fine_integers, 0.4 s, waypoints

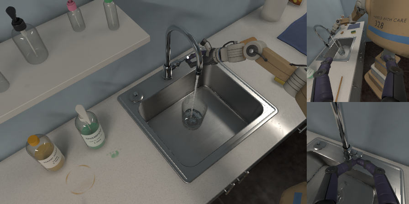R 385 -772 292, 74 -31 -59, -39 -92 0, 0, tips 0 -10 143, 0 3 144. L 342 64 541, -46 -78 -42, -81 56 -16, 126, tips 0 75 146, 0 -74 147. Camera 394 39 1177, 11 -54 -84, -99 -15 -4
38535,-77243,29171,25995,-5299,13176,0,0,-953,14331,0,315,14422,34154,6387,54052,8729,-19020,7638,12610,0,7458,14600,0,-7410,14652

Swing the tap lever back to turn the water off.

40464,-79064,30753,25942,-5275,13237,21,0,1663,12707,0,-3369,11418,34242,6385,54023,8724,-19017,7650,12610,0,7458,14600,0,-7410,14652
